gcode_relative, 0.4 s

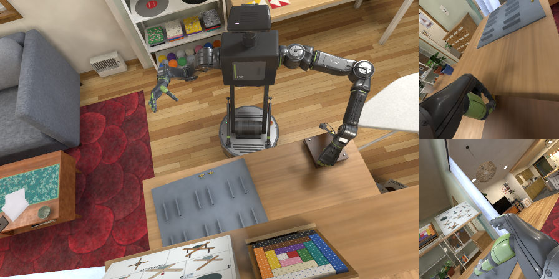R 315 -398 1211, 79 61 -8, 60 -73 32, 96, tips 15 -12 123, 21 106 124, 4 106 125, -13 107 122, -28 104 102. L 484 383 913, 1 0 -100, -82 57 -1, 0, tips 18 -41 122, 16 -56 123, 7 -44 65, -10 -42 58, -21 -41 52. Base. Camera 940 12 2226, -39 -16 -91, -8 99 -14

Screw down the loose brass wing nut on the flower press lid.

T1 G91 G1 X-0.4 Y-0.1 Z0.1
T2 G91 G1 X0.3 Y1.0 Z-0.2 A0.4 B0.5 C-36.9 S0.4
T2 M100 (middle) 0.1 0.0 2.5
T2 M100 (ring) -0.7 -0.2 2.8
T2 M100 (little) 0.0 0.7 2.5
